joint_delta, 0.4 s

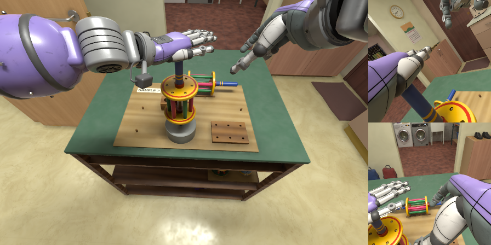R joints 142 60 -99 138 64 -69 120, 460 -98 373, 21 53 -82, 93 -37 0, 44, tips 15 6 125, 15 87 126, 6 44 74, -10 40 66. L joints 108 50 -86 120 43 -35 47, 528 10 290, 34 -33 -88, -62 63 -47, 30, tips 55 -104 75, 27 -144 96, 4 -153 102, -18 -145 97. Torso joints 435. Base. Head 3 53. Camera 158 4 549, 60 3 -80, 5 -100 0

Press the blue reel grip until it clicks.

R500499500498501501499499t500500500i500500500m500500500r500500500 L490499499496491504502501t500500500i500501501m500500500r500500500 B500500500
